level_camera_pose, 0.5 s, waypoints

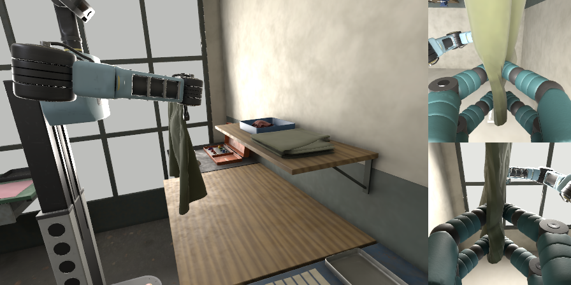R -125 18 825, -27 0 96, -96 0 -27, 0, tips 20 -8 132, 19 8 133, -19 1 130, -19 -13 130. L -210 19 1135, 27 5 -96, 96 0 27, 0, tips 19 5 132, 19 -8 132, -19 -8 133, -19 8 133. Base. Camera 589, -2 25 97, 100 8 0
R469505456473500596404500473000t500500500i500500500m500500500r500500500 L447505534527505404596500527000t500500500i500500500m500500500r500500500 B500500500

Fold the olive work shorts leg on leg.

R469505455474499596404500474000t498524486i500464475m500471478r500531482 L447505535527505404596501527000t499476485i500536476m500537474r500463475
